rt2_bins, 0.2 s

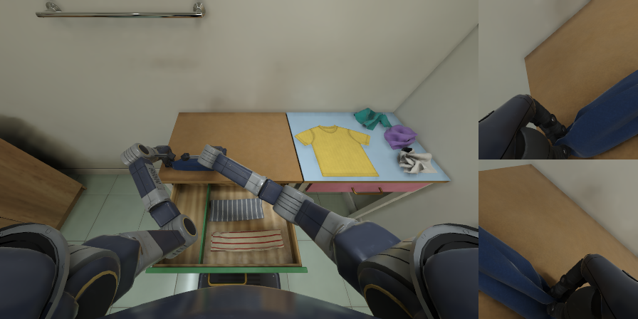R 541 115 804, 0 0 -100, 100 0 0, 0, tips 15 38 125, 24 50 126, 5 49 125, -10 43 56, -22 42 51. L 544 337 804, 0 -1 -100, -100 0 0, 0, tips 16 -36 125, 24 -51 126, 6 -51 125, -10 -43 56, -22 -42 51. Base. Head 0 54. Camera 106 2 1447, 58 0 -82, 0 -100 0

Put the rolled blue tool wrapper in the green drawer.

0 128 128 127 128 128 128 255 128 128 128 128 128 128 128 128 128 128 128 128 128 128 128 128 127 127 128 128 128 255 128 128 128 128 128 128 128 128 128 128 128 128 128 128 128 128 128 128 128 128
